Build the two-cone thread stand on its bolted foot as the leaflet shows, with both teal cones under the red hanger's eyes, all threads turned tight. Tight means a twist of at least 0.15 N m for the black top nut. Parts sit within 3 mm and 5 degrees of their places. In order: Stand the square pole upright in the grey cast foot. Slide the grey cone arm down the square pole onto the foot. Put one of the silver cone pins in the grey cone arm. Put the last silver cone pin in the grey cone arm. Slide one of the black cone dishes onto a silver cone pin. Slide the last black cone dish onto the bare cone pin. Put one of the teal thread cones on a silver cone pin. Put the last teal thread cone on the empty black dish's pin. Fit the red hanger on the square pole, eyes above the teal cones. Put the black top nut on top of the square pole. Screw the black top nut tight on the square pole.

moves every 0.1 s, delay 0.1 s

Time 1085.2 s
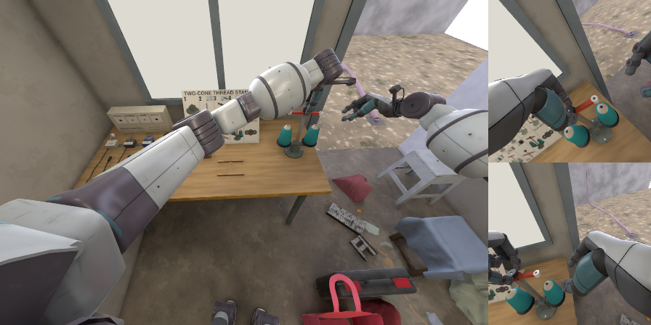C551 R612619414438574524536500593020t521530653i523586654m508554593e652580262 L569616423500600501489501401009t523462653i523422655m509444579e466586343

Lt496472489i505529488
L499500500
L499500500500501500500
Lt500473491
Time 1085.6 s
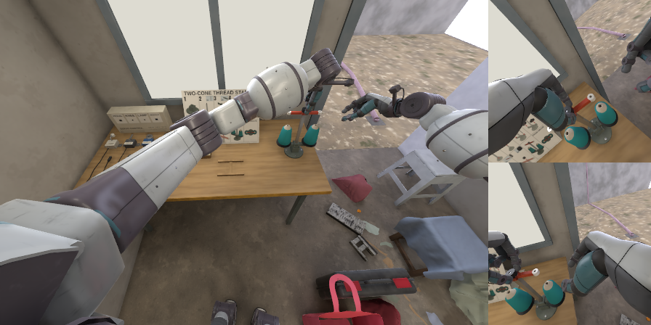C551 R612619414438574524536500593020t521530653i523586654m508554593e652580262 L569616423500600501484501401006t520461652i524424654m509444579e465586343

hold
L499500500t504475491i504524490
hold
hold
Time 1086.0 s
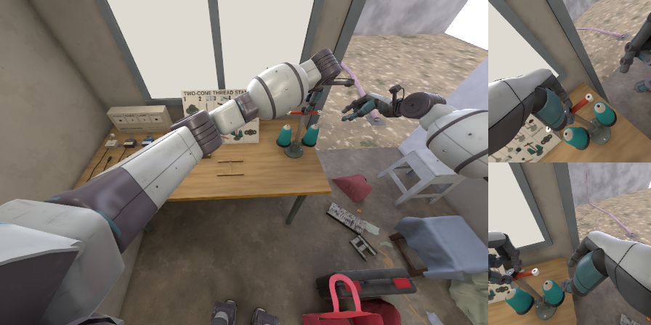C551 R612619414438574524536500593020t521530653i523586654m508554593e651580262 L570616422501600501483501401004t517459652i524426653m509444579e465586343

hold
Lt505475491
L500500500
hold
hold
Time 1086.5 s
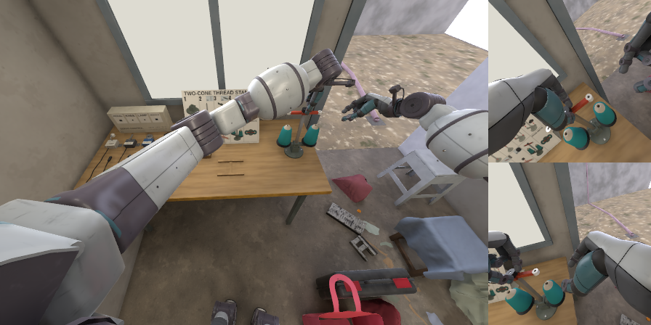C551 R612619414438574524536500593020t521530653i523586654m508554593e652580262 L570616422500600501483501401003t519458652i524426653m509444579e465586343

hold
L500500500
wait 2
Lt506475491
Lt505479493i504521492
Lt502491497i502509497
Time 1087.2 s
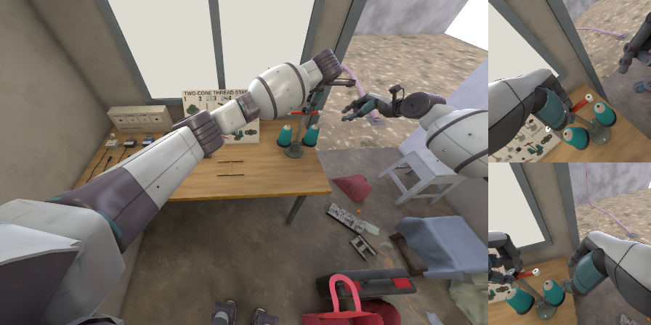C551 R612619414438574524536500593020t521530653i523586654m508554593e652580262 L571616422500600501484501401003t519458652i524426653m509444579e466586343

Lt495504500i500499500
Li499498500
Lt495504501
Lt497503500i499498500
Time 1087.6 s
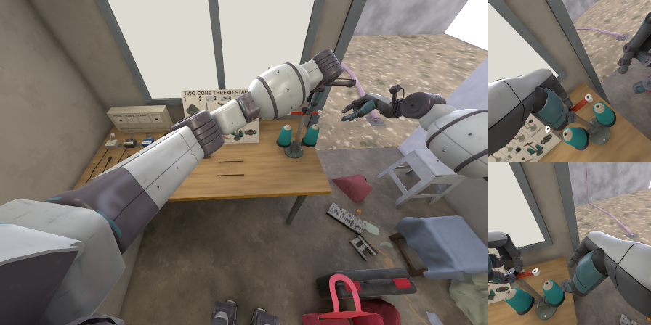C551 R612619414438574524536500593020t521530653i523586654m508554593e652580262 L571616422500600501484501401003t521458651i524425653m509444579e466586343

Lt499503500i500498500
Lt500508500i499493500m500500502
Lt501509501i498490501m500503505
Lt502506501i499491501m500502509
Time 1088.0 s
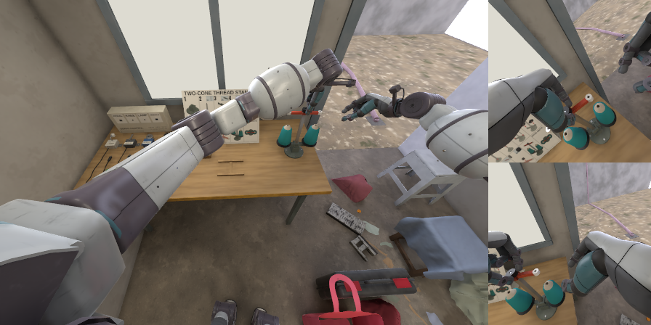C551 R612619414438574524536500593020t521530653i523586654m508554593e652580262 L571616422500600501483501401010t519463652i524421653m509444579e466586343

Li500497501m500501509
L498500501500495500500m500499507
L495499502500490500500
L495499502500485500500m500499503
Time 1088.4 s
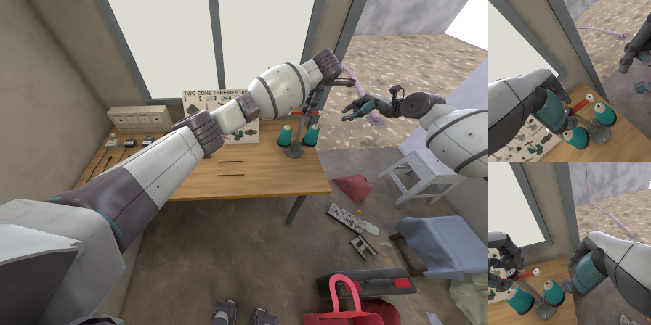C551 R612619414438574524536500593020t521530653i523586654m508554593e652580262 L570616423501600501486501401019t521469653i523414655m509447590e466586343

L498499502500482500500
L501500501500482500500
L501500500500482500500
L501500500500484500500
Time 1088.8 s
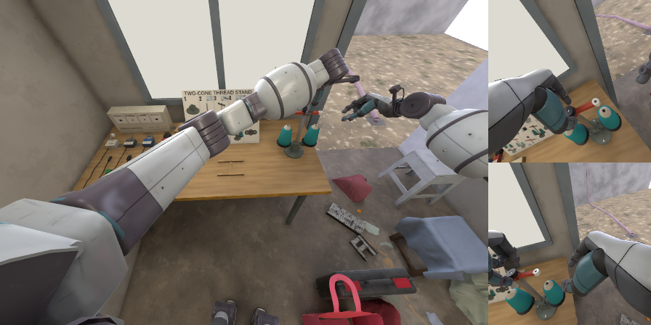C551 R612619414438574524536500593020t521530653i523586654m508554593e652580262 L569616424501600501510500400019t521469653i523414655m509446592e472585342

L500500501500487500500
L500500500500492501500
L500500500
hold
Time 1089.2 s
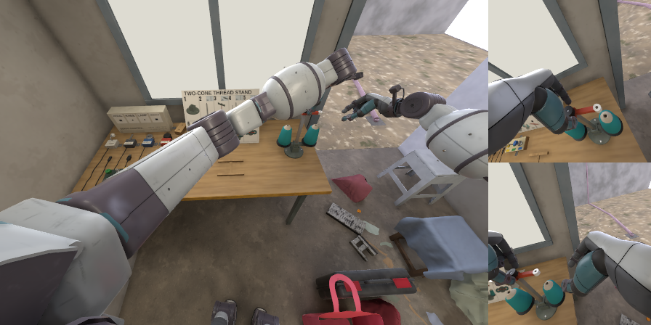C551 R612619414438574524536500593020t521530653i523586654m508554593e652580262 L569616424501600500529500404019t521469653i523414655m509446593e477584341

hold
hold
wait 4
L497500500500499500500
L495500500
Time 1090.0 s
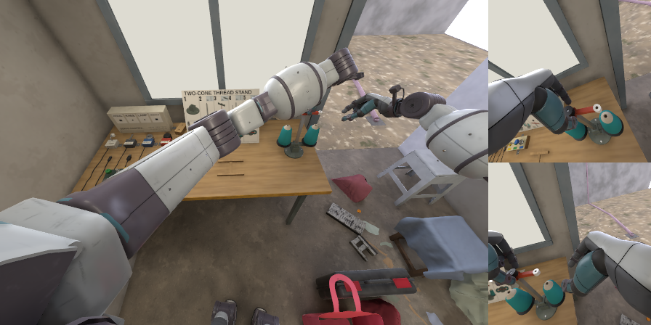C551 R612619414438574524536500593020t521530653i523586654m508554593e652580262 L569616424501600500529500404019t521469653i523414655m509446593e478584341

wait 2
L500500500
hold
Li500501500
Lt501496500i500504500
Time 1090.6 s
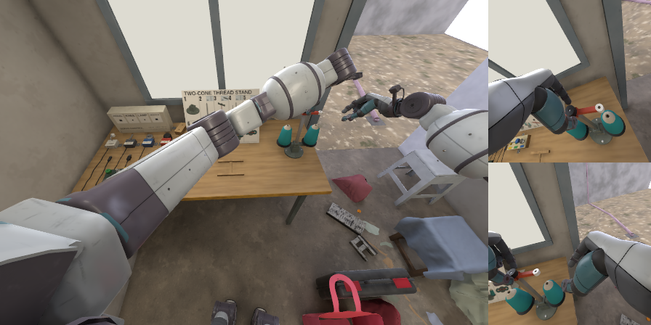C551 R612619414438574524536500593020t521530653i523586654m508554593e652580262 L568616424501600500530500405019t521469653i523414655m509446593e477584341

Li500504500
Li500505500
Lt500497500i500505500
Li500505500
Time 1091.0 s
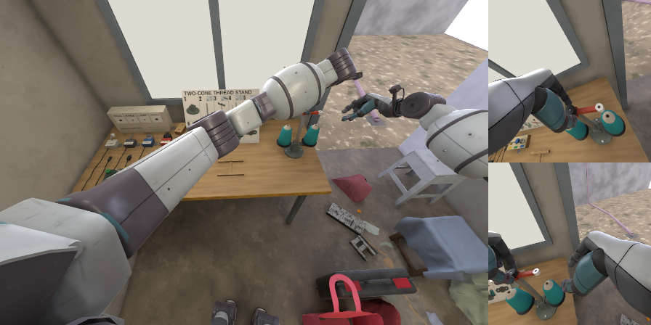C551 R612619414438574524536500593020t521530653i523586654m508554593e652580262 L568616424501600500530500405013t521465653i523419655m509446593e477584341

Li501505499
Lt501486496i502515495m500500497
Lt503474492i504525491m500501496
Lt503471490i504526490m500500496
Lt503471490i505527489m500500496
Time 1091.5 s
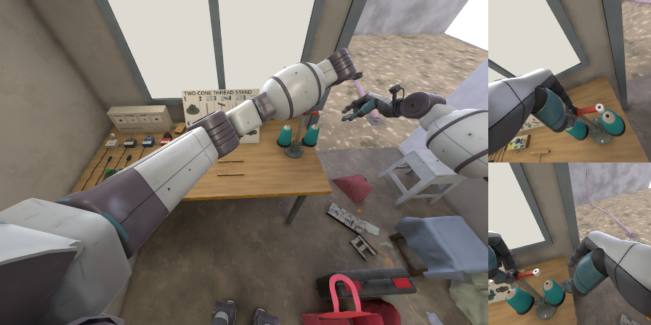C551 R612619414438574524536500593020t521530653i523586654m508554593e652580262 L568616424501600500530500405009t521464653i523422654m509446589e477584341

Lm500500496
Lm500500496
Lm500500496
hold
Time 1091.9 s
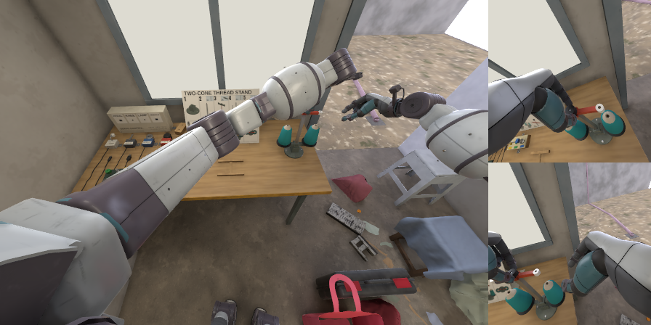C551 R612619414438574524536500593020t521530653i523586654m508554593e652580262 L568616424501600500530500405009t521463652i524422654m509446584e477584341

L500500500500501500500m500500496
L501500499500505500500
L502500498500509500500e490500503
L502500498500510500500m500499498
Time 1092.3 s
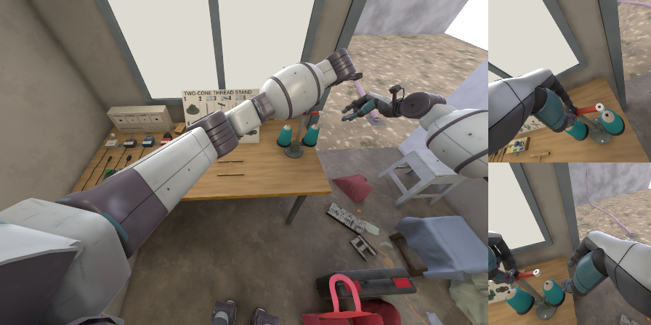C551 R612619414438574524536500593020t521530653i523586654m508554593e652580262 L568616423501600501525500403009t522463653i524422654m509446580e476585341

L502500499500510499500
L502500499500508499500
L501500500500506500500
L500500500500505500500
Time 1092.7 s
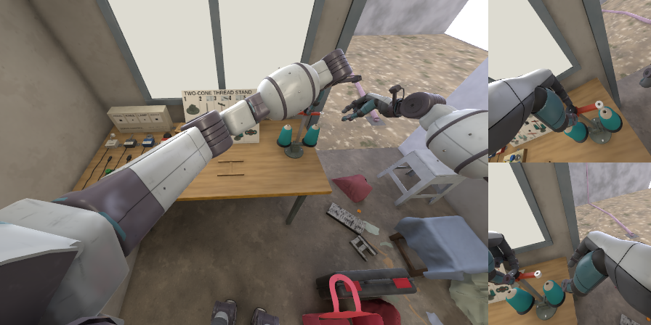C551 R612619414438574524536500593020t521530653i523586654m508554593e652580262 L569616423501600501513501401010t524464653i524422654m509445579e473585342

L500500500500504500500
L500500500500504499500
L501500501500504500500
L500500501500504500500
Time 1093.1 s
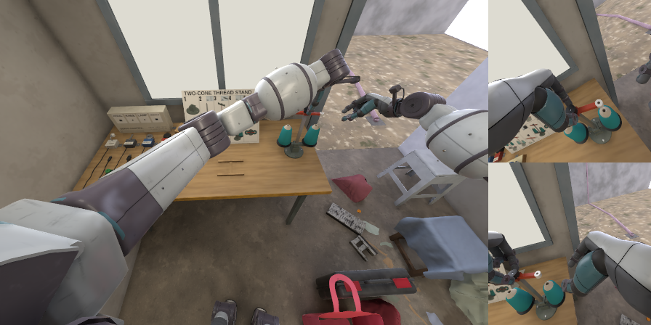C551 R612619414438574524536500593020t521530653i523586654m508554593e652580262 L569616423501600501508501400010t525464653i524422654m509445578e471586342

L501500500500504500500
L500500500500504499500
L500500500500504500500
L500500500500505500500t497471490
